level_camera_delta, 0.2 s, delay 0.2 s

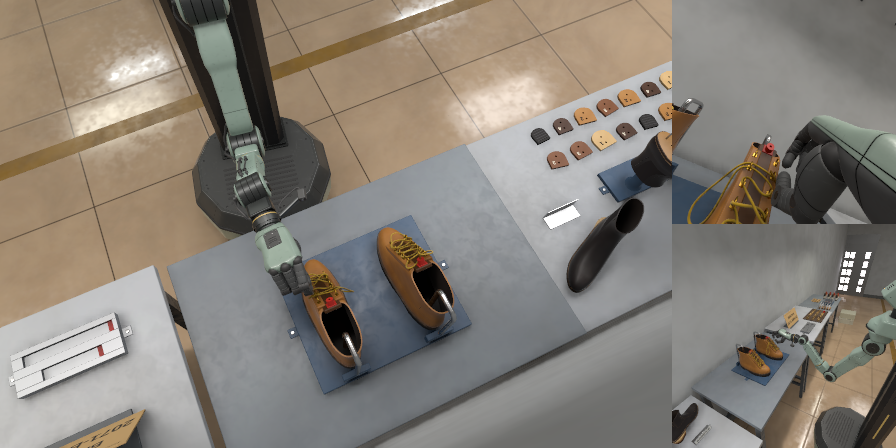R -77 1065 292, 41 66 -63, 14 -73 -67, 0, tips 23 43 129, 24 71 131, 8 53 84, -13 49 76. Camera 1236, -2 92 39, 100 2 0

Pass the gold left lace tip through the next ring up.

R496509490505492508501t499499500i500500500m500500504r500499504
